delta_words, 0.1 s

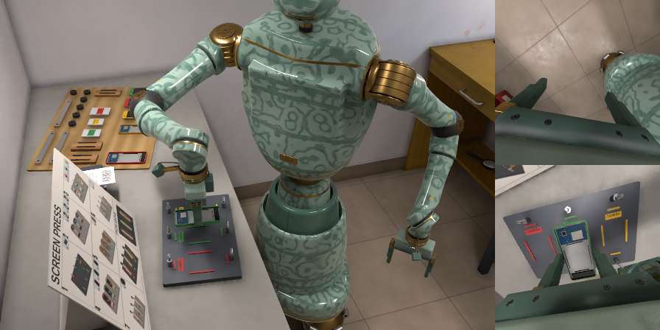R -127 852 899, 1 100 1, -14 -1 99, 54. L 514 1216 1037, 0 100 -1, -87 0 49, 110. Base. Camera 1744, 0 61 79, 100 0 0

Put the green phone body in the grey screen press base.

R left 1 down 5 near 1 close 4 L right 0 B500500500
